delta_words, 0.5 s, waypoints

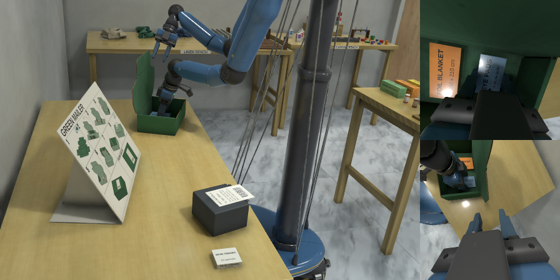R -205 442 1866, -30 85 -44, -95 -28 11, 40. L -171 648 1687, -27 96 3, 12 0 99, 53. Base. Camera 671, 3 41 91, 100 -6 0

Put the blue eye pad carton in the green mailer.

R right 0 L down 2 open 14 B500500500
